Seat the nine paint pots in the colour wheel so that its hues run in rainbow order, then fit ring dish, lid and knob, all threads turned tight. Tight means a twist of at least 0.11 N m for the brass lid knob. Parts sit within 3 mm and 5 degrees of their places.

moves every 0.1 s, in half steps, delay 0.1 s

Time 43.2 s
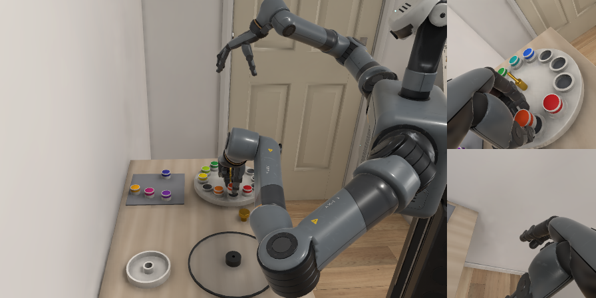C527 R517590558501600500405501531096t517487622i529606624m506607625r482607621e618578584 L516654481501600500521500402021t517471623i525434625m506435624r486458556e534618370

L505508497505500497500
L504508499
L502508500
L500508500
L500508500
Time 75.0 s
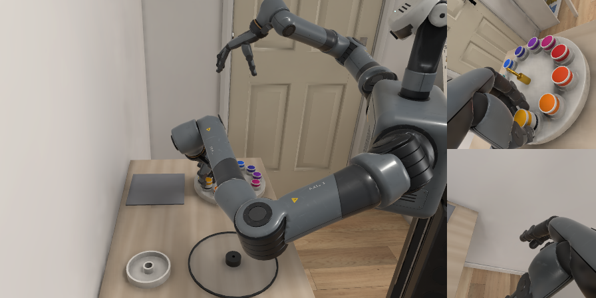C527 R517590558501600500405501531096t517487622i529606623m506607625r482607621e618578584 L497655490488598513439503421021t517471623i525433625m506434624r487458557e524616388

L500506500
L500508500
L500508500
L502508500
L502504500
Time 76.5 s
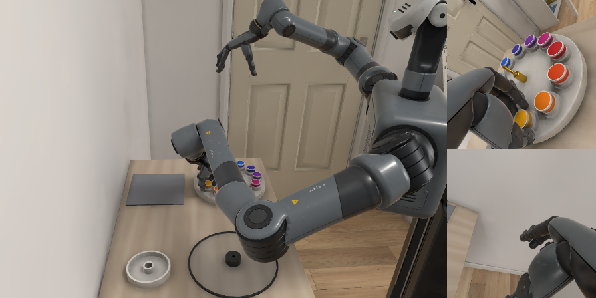C527 R517590558501600500405501531096t517487622i529606624m506607625r482607621e618578584 L497657490488598513439503421028t516475623i526430625m506430624r487458557e525617388

L491460479500484498500t501504500i500498500r500502506
L483458461499474496500r500501506e508478455
L476466442501468494500e515476441
L472476431501466494500r500500503
L471486427499464494500
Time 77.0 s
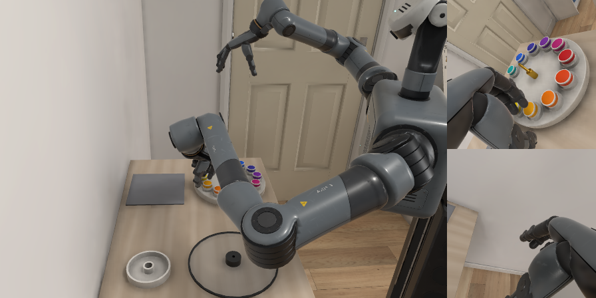C527 R517590558501600500405501531096t517487622i529606623m506607625r482607621e618578584 L493647480489599510457504410036t517479623i526427624m506427624r487460566e526612379

L471490427499464494500
L471492427499466494500
L468494425499466494500
L471496427499466494500
L470498425499464496500e536474451
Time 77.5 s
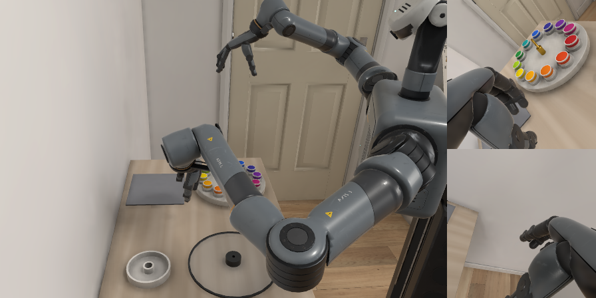C527 R517590558501600500405501531096t517487622i529606624m506607625r482607621e618578584 L485645460492599505489505401036t517479623i526427624m506427624r487460567e534607363

L470502425499464496500e535468455
L468502425499466494500
L471504427499466494500
L471506427499466494500
L471508427499466496500
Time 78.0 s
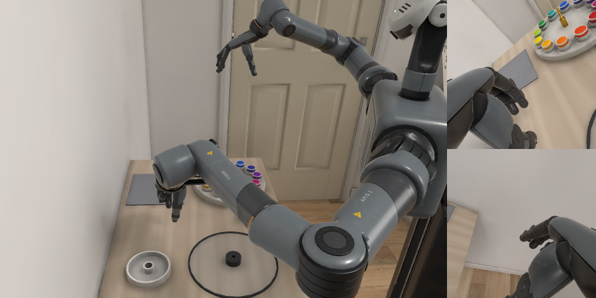C527 R517590558501600500405501531096t517487622i529606623m506607625r482607621e618578584 L477646438496600502526503403036t517479623i526427624m506427624r487460567e545599350

L470510425499464496500
L470514425499464494500
L471518429499468494500
L472526433497476497500
L475532436498486498500
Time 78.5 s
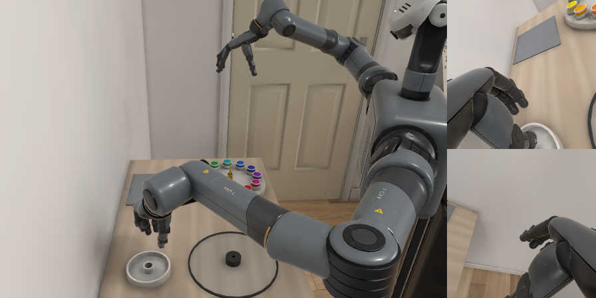C527 R518590558501600500405501531096t517487622i529606623m506607625r482607621e618578584 L469650420500600501552501415036t517479623i526427624m506427624r487460567e551594346

L483534455500494500500e505500497
L492530475e500500500
L498518490
hold
hold
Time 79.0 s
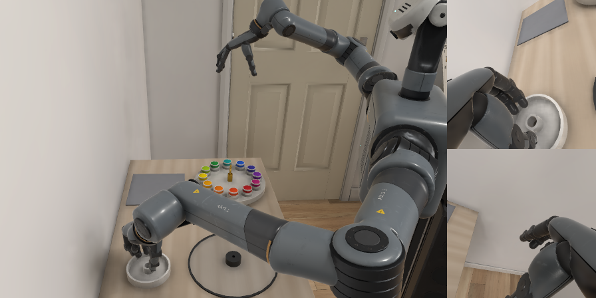C527 R517590558501600500405501531096t517487622i529606623m506607625r482607621e618578584 L466656411500600501556501417036t517479623i526427624m506427624r487460567e553594345

hold
L501512504
L504522507
L504526507
L501524504
L500518500
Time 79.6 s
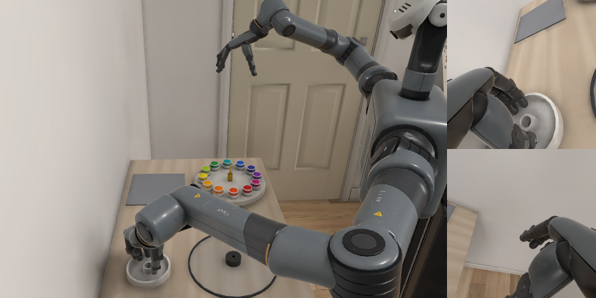C527 R517590558501600500405501531096t517487622i529606623m506607625r482607621e618578584 L466660412500600501556500417036t517479623i526427624m506427624r487460567e552596345

L500510500
hold
L500502500
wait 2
Lt500498500i500502500m500502500
Lt500493500i499508500m500507500
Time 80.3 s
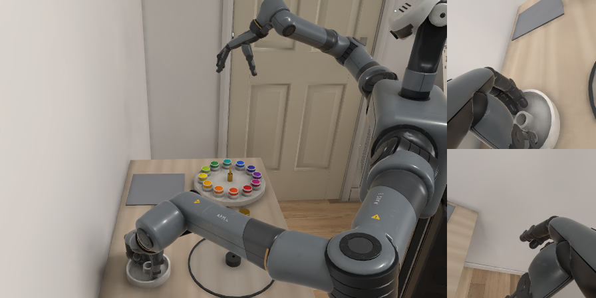C527 R517590558501600500405501531096t517487622i529606623m506607625r482607621e618578584 L466663412500600501556501417036t517479623i526427624m506427624r487460567e552598345

Lt500489500i499511500m500511500
Lt500490501i499512500m500511501
Lt500491501i500505500m500506501
Lt500499499i500501499m500500499
Lt501491496i500504498m500503497r500499498
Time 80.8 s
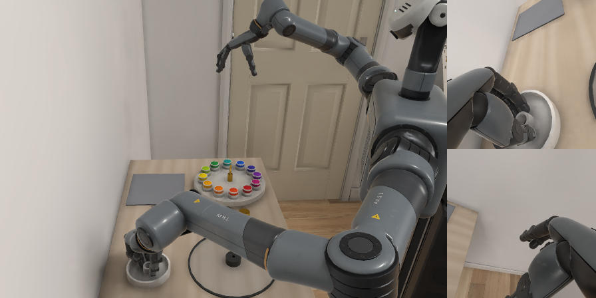C527 R518590558501600500405501531096t517487622i529606623m506607625r482607621e618578584 L466663412500600501556501417018t517471625i525437625m506437626r487460567e552598345

Lt502483494i499509497m500507496r500500497
L500496500t502482493i499510497m500509496
L500474502t502481494i499511497m500510497r500500497
L504450507r500500497
L514432524500504500500r500500497
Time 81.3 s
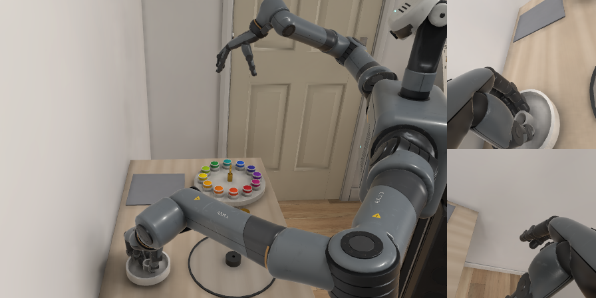C527 R517590558501600500405501531096t517487622i529606623m506607625r482607621e618578584 L466660413500600501556501417016t517469623i525437625m506437624r487460563e552597345

L523422546m500509496r500500497
L534430568500506500500
L542442583500506500500r500499497
L548456592500506500500
L551466595500506500500
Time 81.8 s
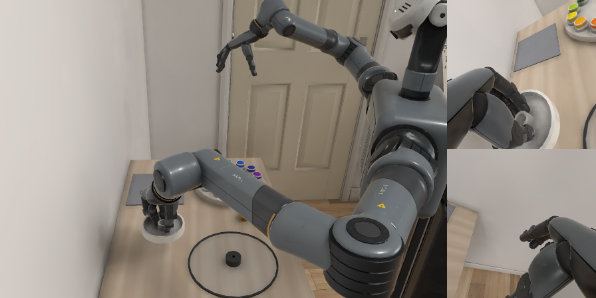C527 R517590558501600500405501531096t517487622i529606624m506607625r482607621e618578584 L477642431500600500551500414016t517470623i525437625m506438624r487459558e550592346

L551472597502506500500r500499499
L551476599502506500500
L551482599502506500500
L551486599502506500500
L553490599500506500500e451528554
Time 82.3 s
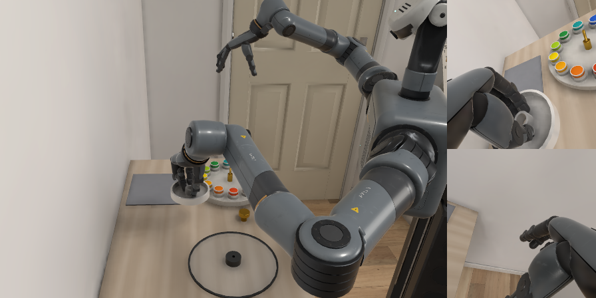C527 R517590558501600500405501531096t517487622i529606624m506607625r482607621e618578584 L489636455500600500547500412016t517470623i525437625m506438624r487458557e542598353

L553492599500506500500e450526561
L554494600502506500500e452528568
L554498600502506500500
L554502600502506500500
L553506597500506500500
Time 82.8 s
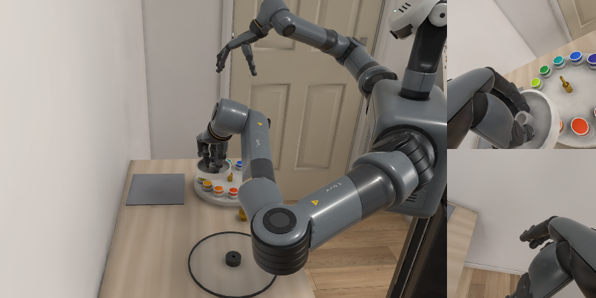C527 R517590558501600500405501531096t517487622i529606623m506607625r482607621e618578584 L504635482500600500542500409016t517470623i525437625m506438624r487458557e529606370

L552510591500506502500
L545516580
L531522554502504500500
L517522531
L509516512
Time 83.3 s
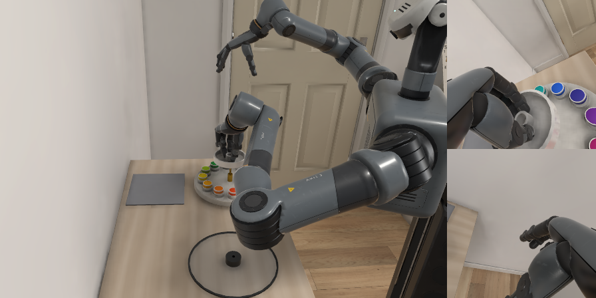C527 R518590559501600500405501531096t517487622i529606623m506607625r482607621e618578584 L514640502500600500538500408016t517470623i525437625m506438624r487458557e522612391

L502506502
hold
hold
L500508498
L501520496502500500500
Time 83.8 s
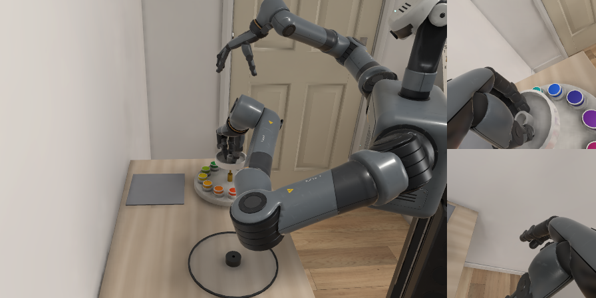C527 R517590558501600500405501531096t517487622i529606624m506607625r482607621e618578584 L515641503500600501538500408016t517470623i525437625m506438624r487458557e522613392

L499532496
L500536498
L500532500
L500524500
L500516500
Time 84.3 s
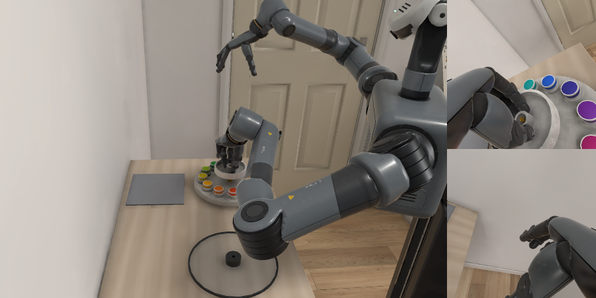C527 R517590558501600500405501531096t517487622i529606624m506607625r482607621e618578584 L515650502501600501538501408016t517470623i525437625m506438624r487458557e524617390

L502510500
L502508500
L502508500
hold
hold
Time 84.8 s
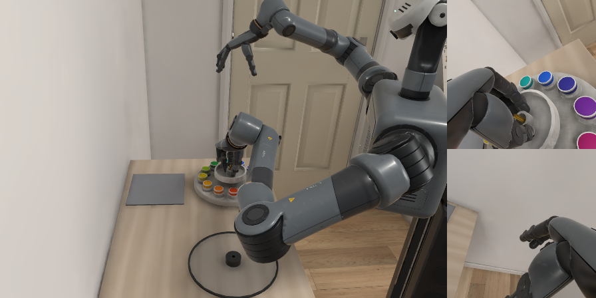C527 R517590558501600500405501531096t517487622i529606624m506607625r482607621e618578584 L515653502501600501538501408016t517470623i525437625m506438624r487458557e525619390

hold
L500508498
L500518500
L500522500
L500518500
L500514500
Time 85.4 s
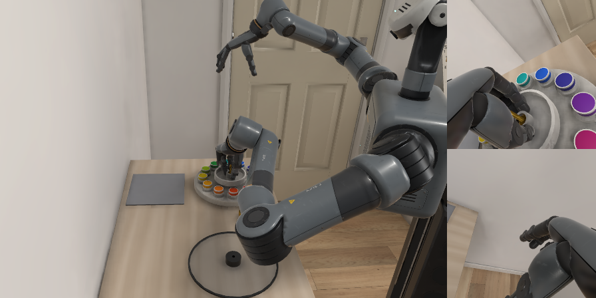C527 R517590558501600500405501531096t517487622i529606623m506607625r482607621e618578584 L515657502501600501538501408016t517470623i525437625m506438624r487458557e526621390

L500510500
hold
hold
L502502498t501486496i499508498m500507497r500499499
Lt500495499i500503499m500502499r500499500
Lt500501500i500499500m500499500r500501500
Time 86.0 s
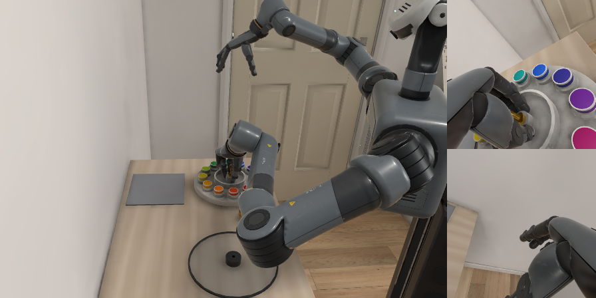C527 R517590558501600500405501531096t517487622i529606623m506607625r482607621e618578584 L515658502501600502538501408016t517470623i525437625m506437624r486457557e527621390

L500500500t500501500i500499500m500499500r500501501
Lt500502500i500498500m500499500
L500496500t500502500i500498500m500498500
L500484500t500506500i501493500m500494500r500500501e494486499
L500468500t500512500i501489500m500488500r500501505
L500448500500502502500t500513500i501487500m500486500r500501505
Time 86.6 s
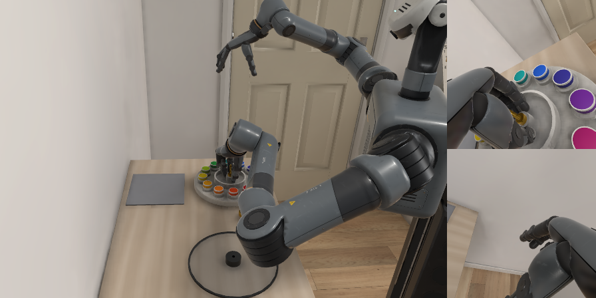C527 R517590558501600500405501531096t517487622i529606624m506607625r482607621e618578584 L515657502501600501538501408024t517474623i525433625m506433624r487458558e526620390

L499434494500504500500m500490500r500501506
L498436466500510500500r500501505
L499450434500516500500m500499500
L498468412500516500500r500500502
L499482400500516500500
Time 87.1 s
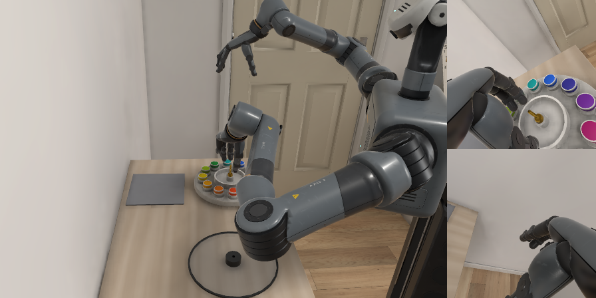C527 R517590559501600500405501531096t517487622i529606623m506607625r482607621e618578584 L515641493500600502530502404050t517486623i527420625m506420625r487460566e526610378

R500500498 L499492396498518500500
R500500500 L499498396498518498500
L499502398498518498500
L499504396498518500500
L498508394498518500500
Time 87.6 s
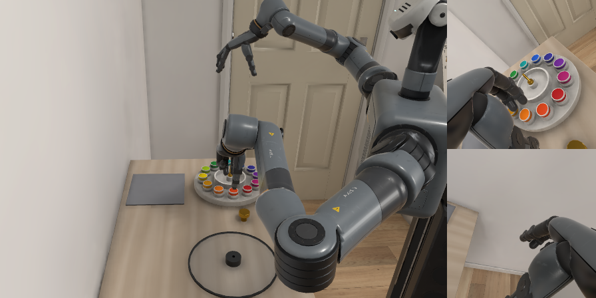C527 R517590558501600500405501531096t517487622i529606623m506607625r482607621e618578584 L515640468500600501515501401050t517487623i527420625m506420625r487460567e539601357

L500512393498518498500e580414438
L501516395498518498500e573406461
L499522396498518498500
L498528400498518500500
L498534404498516500500
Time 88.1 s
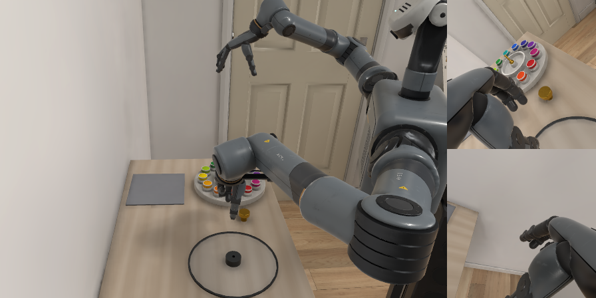C527 R517590558501600500405501531096t517487622i529606624m506607625r482607621e618578584 L515643440500600500499500400050t517487623i527420625m506420625r487460567e559578343

L499542416498512498500
L501548432
L500548457
L499538478498502500500
L500520492
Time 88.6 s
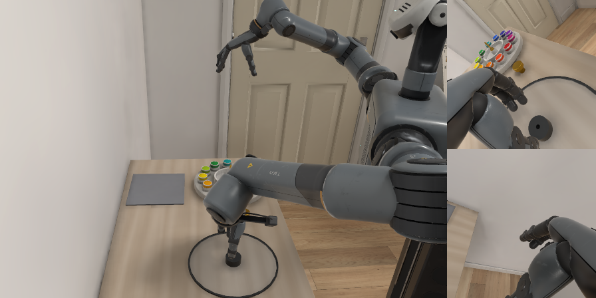C527 R517590558501600500405501531096t517487622i529606623m506607625r482607621e618578584 L515654421500600500490500400050t517487623i527420625m506420625r487460567e566566343

L502508498500500500500
hold
hold
L503498503
L508500506
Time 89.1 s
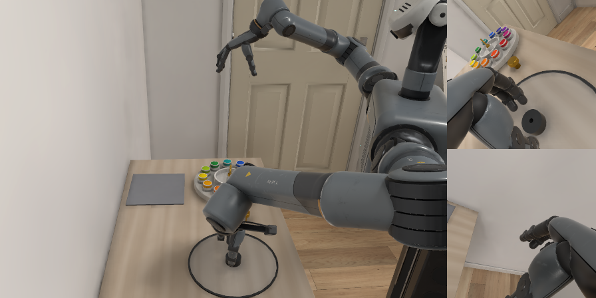C527 R517590558501600500405501531096t517487622i529606623m506607625r482607621e618578584 L515657420500600500489500401050t517487623i527420625m506420625r487460567e566568343

L506510507
L503522503
L500526500
L500524498
L500518498
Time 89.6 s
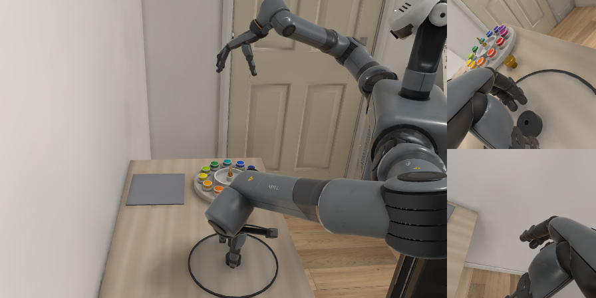C527 R517590558501600500405501531096t517487622i529606624m506607625r482607621e618578584 L516661421500600500489500401050t517487623i527420625m506420625r487460567e565571342

L502512500
hold
hold
hold
Lt500494500i499506500m500506500
Lt500488501i499511500m500511500
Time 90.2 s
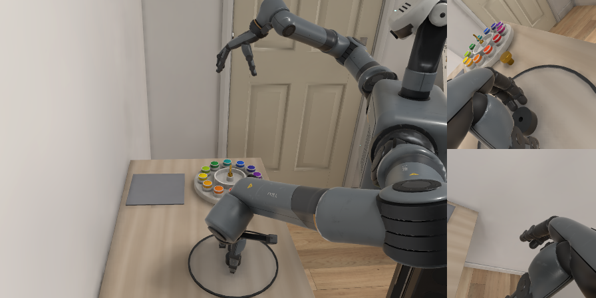C527 R517590558501600500405501531096t517487622i529606623m506607625r482607621e618578584 L516664421500600500489500401048t517486623i526421625m506421625r487460567e564573342

Lt500488500i499512500m500512500
Lt500490500i499506500m500511500
Lt500501500m500501500
Lt501486497i499508498m500506497r500500499
Lt503472491i499514496m500512494r500500497
hold
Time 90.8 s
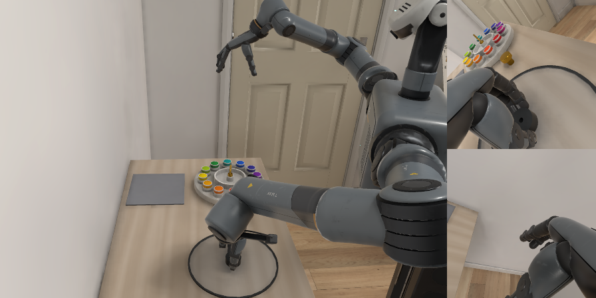C527 R517590558501600500405501531096t517487622i529606623m506607625r482607621e618578584 L516664421500600500489500401029t516477624i526431625m506430624r487460565e564573342

L500488500t503471491i499516496m500514495r500500497
L500466502t503471490m500515495r500500497
L500442508500498500500i499516495r500500497
L499422521t504470490i499517495r500500497
L498420544500496500500t505467488i499518494m500517493r500500497
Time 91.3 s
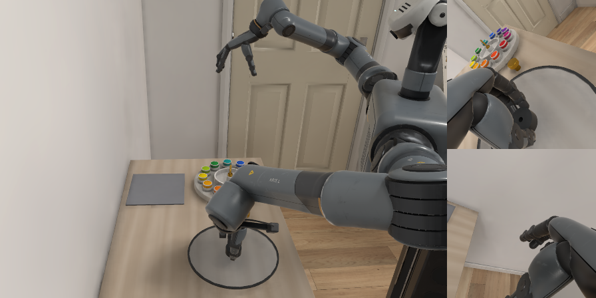C527 R517590558501600500405501531096t517487622i529606624m506607625r482607621e618578584 L516655422500600500490500400029t516476623i525431625m506430625r487460561e566567343

L498432570500494500500t505464486i498519494m500518493
R500500500 L498448591502494498500t505465486r500499498
L498460599502496500500t505466487m500517493
L497470601502494500500e424608519
L498476607t504467488i499518494r500499499e415594540
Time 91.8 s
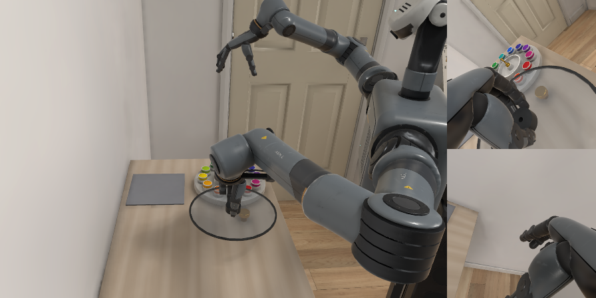C527 R517590558501600500405501531096t517487622i529606624m506607625r482607621e618578584 L516640443500600500494500400028t516476623i525432625m506431624r487459558e559579343

L501482611500496500500
L500486609500494500500t504468489i499517495m500516494r500499499
L500492607502494500500
L500496607502494502500
L501500604t504469489
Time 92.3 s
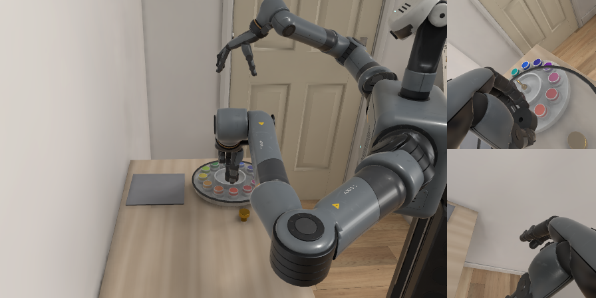C527 R517590558501600500405501531096t517487622i529606623m506607625r482607621e618578584 L515636475500600499500499400028t516476623i525431625m506431624r486458557e532603365

L501504604502496500500
L501510600502494500500
L498514591
L499520568500496502500
L499526541
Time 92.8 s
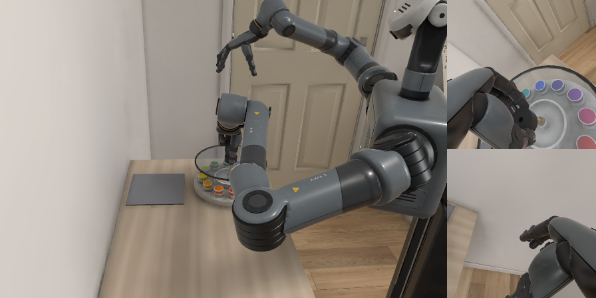C527 R517590559501600500405501531096t517487622i529606624m506607625r482607621e618578584 L515638499500600500503500400028t516476623i525431625m506431624r486458557e522608386

L498524519
hold
R500498498
hold
hold
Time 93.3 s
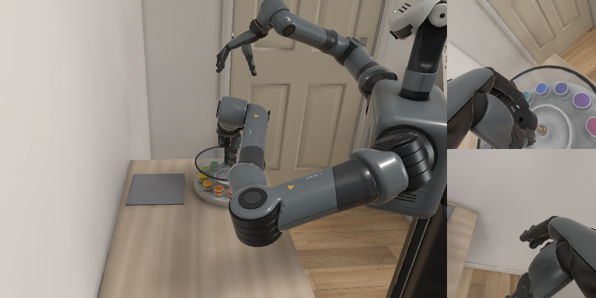C527 R517590558501600500405501531096t517487622i529606624m506607625r482607621e618578584 L515642503500600500504500400028t516476623i525431625m506431624r486458557e522610391

L502502500
R502500500 L503506497
L503506497502500498500
L502506498
R500500500 L500506500500500500500t505470490
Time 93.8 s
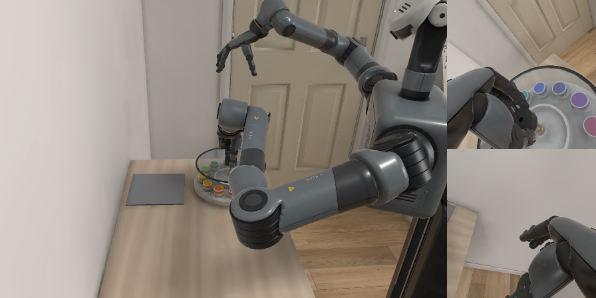C527 R517590558501600500405501531096t517487622i529606623m506607625r482607621e618578584 L515643502501600500504500400028t516476623i525431625m506431624r486458557e522611390

L500506500
L500504500
L500504500
hold
L502500500
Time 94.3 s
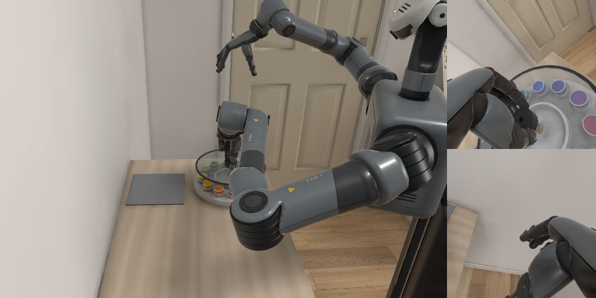C527 R517590558501600500405501531096t517487622i529606623m506607625r482607621e618578584 L515645502501600500504500400028t517476624i525431625m506431624r486458557e522612390

hold
hold
L500508500t503470490m500514495
L500516500
L500522500
L502522500
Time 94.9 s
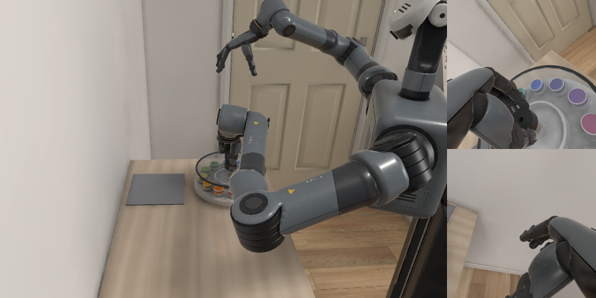C527 R517590558501600500405501531096t517487622i529606623m506607625r482607621e618578584 L515647502501600500504500400028t517476624i525431625m506431625r486458557e523613390

L502520500
L500514500
L500508500
L502504500
hold
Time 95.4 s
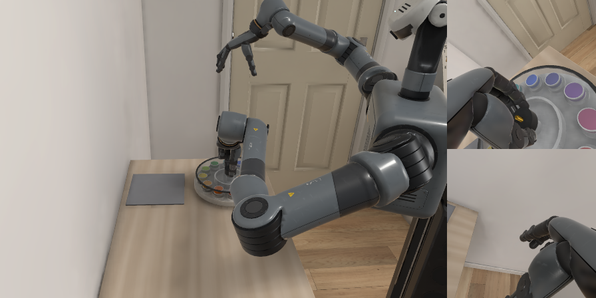C527 R517590558501600500405501531096t517487622i529606623m506607625r482607621e618578584 L515652502501600500504500400028t517476624i525431625m506431625r486458557e523615390

hold
hold
R507498505500490500500 L500502500t501484496i499508498m500508498
R512498509500482500500 Lt501500500i500501500m500501500
R517498511500478500500 Lt500501500i500499500m500499500
R515500511500478500500 L500500500t500501500i500499500m500498500
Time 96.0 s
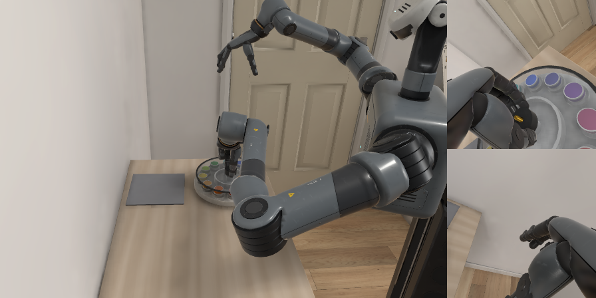C527 R519590560501600500403501522096t517487622i529606623m506607625r482607621e623577584 L515652502500600500504500400031t517478624i526430625m506430625r486458557e524615390

R513498511500478500500 Lt500501500i500498500m500498500
R513496511500478500500 L500496498t500502500i500497500m500497500
R515496511500478500500 L500484498t500508500i501492500m500492500r500501504
R517498511498478500500 L500470498t500509500i501491500m500491500r500502506
R517498511498478500500 L504458489500506500500t500506500m500494500r500502507
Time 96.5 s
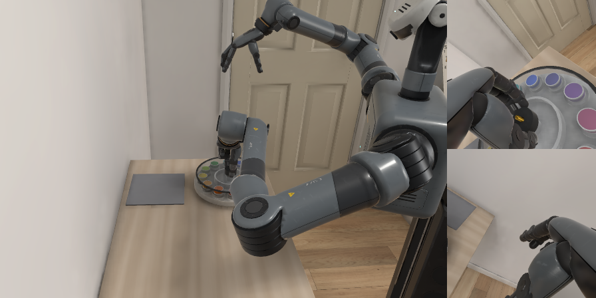C527 R523590563501600500400501501096t517487622i529606623m506607625r482607621e630573583 L515650502501600500504500400043t517483624i526424625m506423625r487458559e523614390

R515496511500478500500 L508454472500512500500i500497500r500501505
R514496509500478500500 L511464440500516500500r500500504
R514498509500478500500 L515482414500520500500
R514496509500478500500 L519498403500522500500
R514496509500480500500 L520508401498522500500t500499500r500500501e541472411
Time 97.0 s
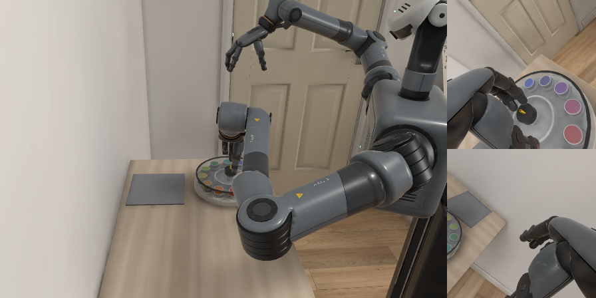C527 R527589566500600500402500480096t517487622i529606623m506607625r482607621e635571581 L518641488500600501490501400051t517487624i527420625m506419625r487460566e527608374

R522498517500486500500 L519518403498522500500
R530500524500492500500 L518528408498522498500
R532498523 L517540422498516498500
R529500520 L513546440
R522506515 L508546461500504498500
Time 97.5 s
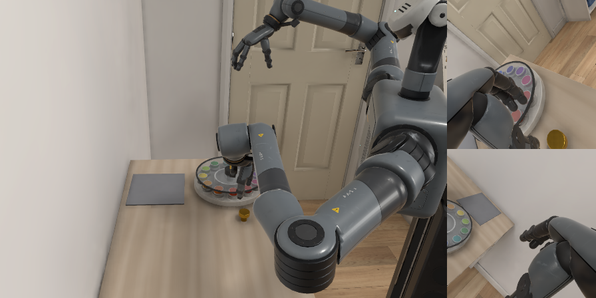C527 R534588571500600500404500471096t517487622i529606623m506607625r482607621e644559575 L523648464500600500473500404051t517487624i527420625m506419625r487460567e540603356

R513510511 L504536483
L499522496498500500500
R500504502 L500508498
hold
hold
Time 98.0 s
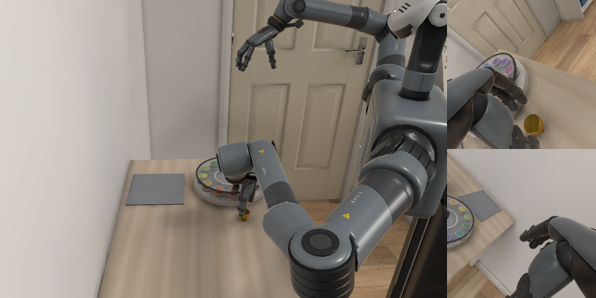C527 R536590573500600500404500471096t517487622i529606623m506607625r482607621e646556572 L524655461500600500472500404051t517487624i527420625m506419625r487460567e542603354

L500500500
hold
hold
R500500498 L500500502
R500500498
hold
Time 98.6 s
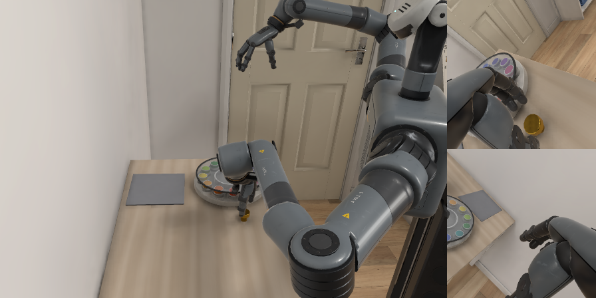C527 R536590572500600500404500471096t517487622i529606623m506607625r482607621e646556572 L524655461500600500472500404051t517487624i527420625m506419625r487460567e542604354

hold
L500512500
L502524500
L504528499
L502526500
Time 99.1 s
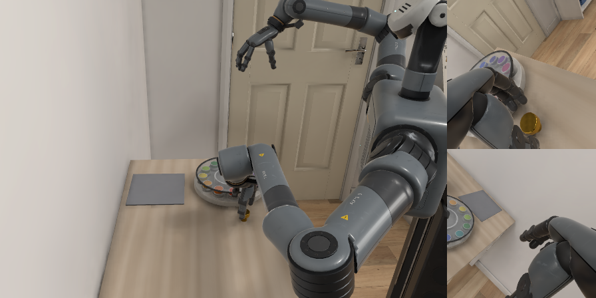C527 R536590572500600500404500471096t517487622i529606623m506607625r482607621e646556572 L524658461500600500472500404051t517487624i527420625m506419625r487460567e542605354

L500520500
L500512500
hold
hold
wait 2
Lt500497500i500503500m500504500
